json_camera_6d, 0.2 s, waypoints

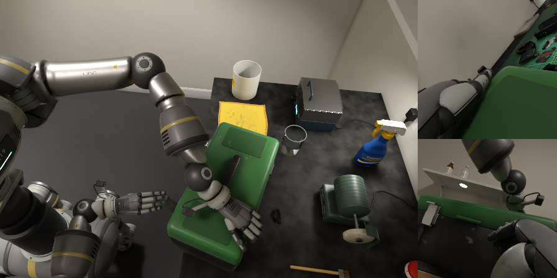R -171 182 894, 73 3 69, 67 -25 -70, 81, tips 13 -10 103, 18 89 104, 3 88 105, -10 90 102, -24 88 86. L 87 254 755, 25 72 65, -77 -26 58, 0, tips 54 -81 67, 19 -68 88, 4 -71 94, -11 -66 89, -27 -58 77. Camera 897, 1 -60 -80
{"right": {"position": [-0.171, 0.182, 0.894], "rotation": [-0.149, -0.967, 0.207, 0.671, -0.253, -0.697], "gripper": 0.081, "thumb": [0.013, -0.010, 0.103], "index": [0.018, 0.089, 0.104], "middle": [0.003, 0.088, 0.105], "ring": [-0.010, 0.090, 0.102], "little": [-0.024, 0.088, 0.086]}, "left": {"position": [0.087, 0.254, 0.755], "rotation": [-0.587, 0.645, -0.489, -0.770, -0.259, 0.583], "gripper": 0.000, "thumb": [0.054, -0.081, 0.067], "index": [0.019, -0.068, 0.088], "middle": [0.004, -0.071, 0.094], "ring": [-0.011, -0.066, 0.089], "little": [-0.027, -0.058, 0.077]}}

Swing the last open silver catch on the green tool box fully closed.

{"right": {"position": [-0.157, 0.173, 0.873], "rotation": [-0.151, -0.967, 0.207, 0.670, -0.254, -0.698], "gripper": 0.081, "thumb": [0.013, -0.010, 0.103], "index": [0.018, 0.089, 0.104], "middle": [0.003, 0.090, 0.105], "ring": [-0.010, 0.091, 0.102], "little": [-0.024, 0.088, 0.086]}, "left": {"position": [0.083, 0.253, 0.757], "rotation": [-0.587, 0.645, -0.489, -0.770, -0.260, 0.582], "gripper": 0.000, "thumb": [0.054, -0.081, 0.067], "index": [0.019, -0.067, 0.088], "middle": [0.004, -0.070, 0.094], "ring": [-0.011, -0.066, 0.089], "little": [-0.027, -0.057, 0.077]}}
